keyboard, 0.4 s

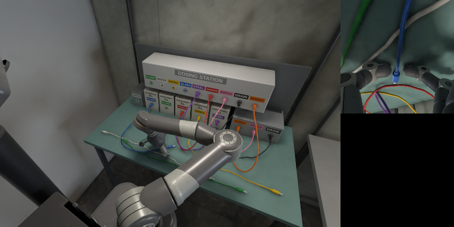R -45 823 655, 34 93 14, -29 -4 96, 20, tips 0 -23 157, 30 125 157, 0 21 160, -30 122 159. Base. Camera 1648, -1 65 76, 100 2 0

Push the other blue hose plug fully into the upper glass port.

> x10 thumb 0 5 0 middle 0 -5 0 ring 0 -1 1
